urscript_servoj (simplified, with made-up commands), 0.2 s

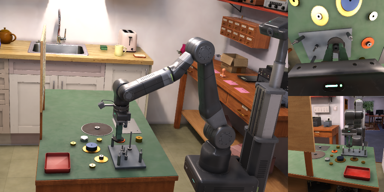R joints -10 30 84 0 66 4, 544 18 94, 0 0 -100, 9 -100 0, 16. Torso joints 410. Base. Camera 733 1509 798, -18 -93 -32, -98 15 10
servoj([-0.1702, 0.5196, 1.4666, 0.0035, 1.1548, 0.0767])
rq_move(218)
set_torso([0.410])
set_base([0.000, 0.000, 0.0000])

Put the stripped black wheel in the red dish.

servoj([-0.1874, 0.6055, 1.3046, 0.0039, 1.2308, 0.0944])
rq_move(254)
